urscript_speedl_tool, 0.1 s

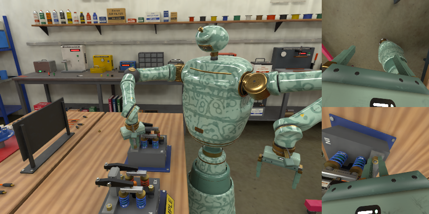R -142 532 878, 2 98 21, -90 11 -43, 17. L 432 524 606, -1 100 0, -85 -1 53, 110. Base. Camera 661, 0 35 94, 100 1 0

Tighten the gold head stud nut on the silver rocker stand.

speedl(in_tool([0.000, 0.003, -0.003, 0.00, 0.00, 1.99]), a=5) # right
rq_move(230) # right
speedl(in_tool([0.000, 0.000, 0.000, 0.00, 0.00, 0.00]), a=5) # left
rq_move(0) # left
set_base([0.000, 0.000, 0.00])
